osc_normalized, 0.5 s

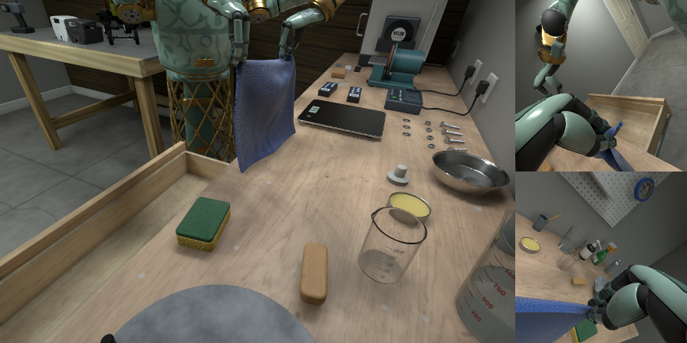R 512 -1 1129, 25 2 -97, 97 8 25, 0, tips 12 29 104, 18 41 105, 3 39 105. L 370 163 1103, -11 -21 -97, -28 94 -17, 0, tips 13 -30 105, 18 -43 106, 4 -42 105. Camera 1024 -159 1245, -76 31 -57, 35 94 4

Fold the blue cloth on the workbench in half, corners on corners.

[0.001, -0.005, 0.062, 0.003, -0.020, 0.001, 1.00, 0.000, 0.000, 0.000, 0.000, 0.000, 0.000, 0.000, 0.000, 0.000, -0.002, -0.001, 0.062, 0.000, 0.010, 0.000, 1.00, 0.000, 0.000, 0.000, 0.000, 0.000, 0.000, 0.000, 0.000, 0.000]
